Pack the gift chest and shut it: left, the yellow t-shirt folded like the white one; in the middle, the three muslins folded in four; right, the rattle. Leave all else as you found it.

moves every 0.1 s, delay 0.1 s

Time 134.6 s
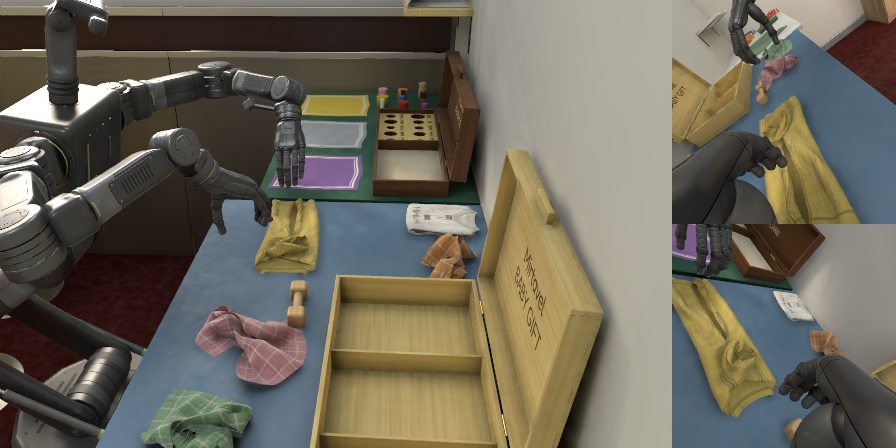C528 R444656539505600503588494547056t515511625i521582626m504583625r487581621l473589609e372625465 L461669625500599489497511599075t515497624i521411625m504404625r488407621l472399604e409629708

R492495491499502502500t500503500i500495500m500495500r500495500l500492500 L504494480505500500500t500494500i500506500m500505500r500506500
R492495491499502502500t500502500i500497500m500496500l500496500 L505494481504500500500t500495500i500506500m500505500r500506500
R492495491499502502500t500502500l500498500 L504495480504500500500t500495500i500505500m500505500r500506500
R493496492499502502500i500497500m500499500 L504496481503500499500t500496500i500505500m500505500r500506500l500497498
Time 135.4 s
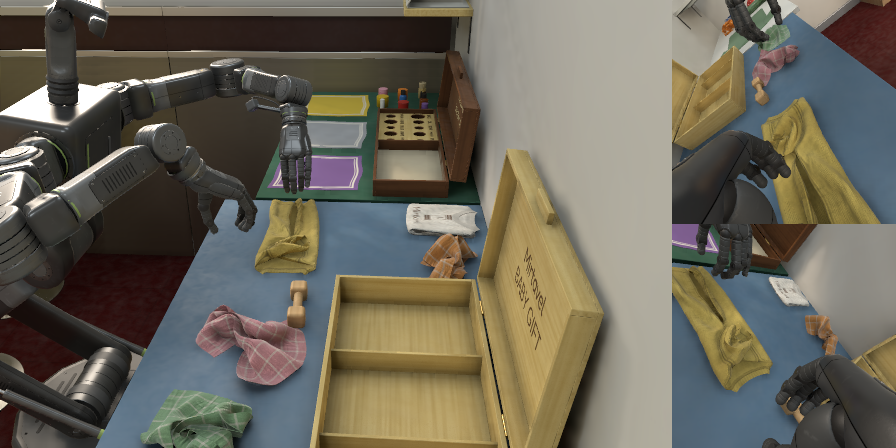C528 R438653530501600500591499542039t515520624i521574625m504575625r488576621l472578609e366624462 L465666608500600500497500600050t516486624i521425625m504417625r488421621l472396602e420624693

R493497491 L503498482t499497500i500504500m500505500r500505500
R494496491500502500500m501500500 L502499481t499497500i500504500m500505500r500504500
R494497491500502500500 L502500482t500497500i500504500m500505500r500504500
R494497491500502500500 L502501481t500497500i501504500m500505500r500504500
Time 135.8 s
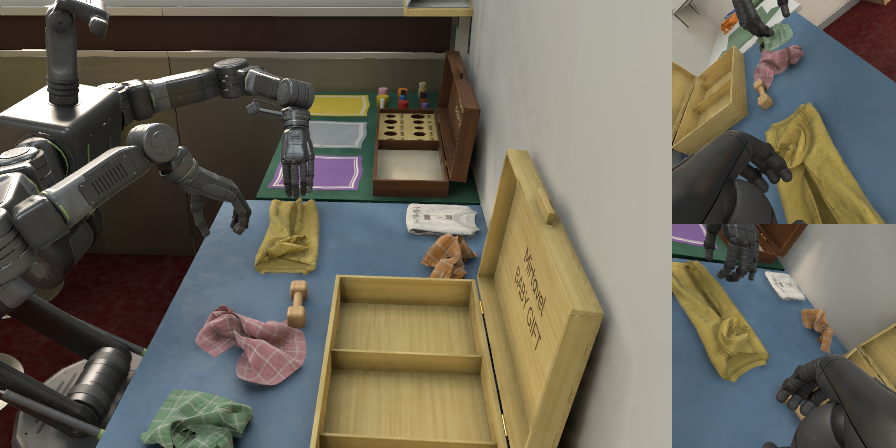C528 R436652526500600500592500539042t515518624i521575625m504575625r488576621l472578609e362625461 L466666600500600500497500600041t515482624i520431625m504423625r488427621l472396602e424623687

R494497491500502500500 L502503482t500497500i501504500m500505500r500504500
R494496491500502500500 L502504482t500497500i500504500m500505500r500504500
R494496491500502500500 L502505482t500497500i500504500m500505500r500504500e506499484
R494497491499502500500 L501506482t500497500i500504500m500505500r500504500
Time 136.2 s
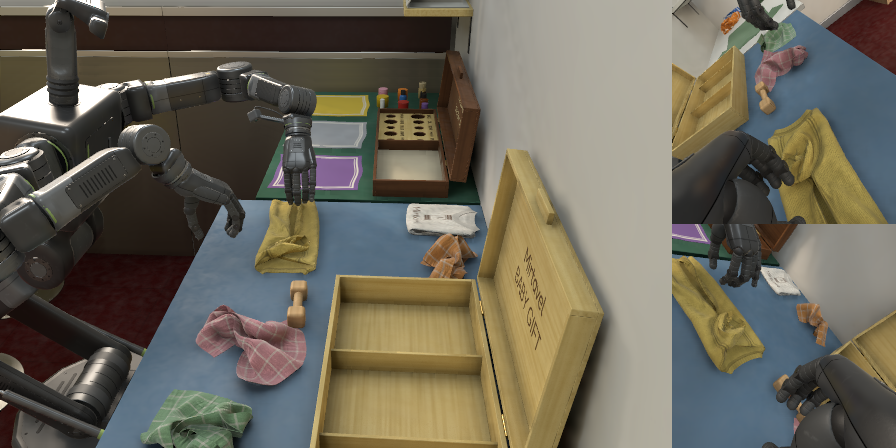C528 R434651523500600500593500537042t515518624i521575625m504575625r488576621l472578609e358625460 L468668593500600500497500600032t515479624i521435625m504429625r488431621l472396602e426624682

R495497491499502500500 L501506482t500497500i500504500m500505500r500504500
R495497490500502500500 L501508482t500497500i500504500m500505500r500504500
R495497490500502500500 L501509482t500496500i500504500m500505500r500504500
R495498490500502500500 L501509482i500504500m500505500r500504500
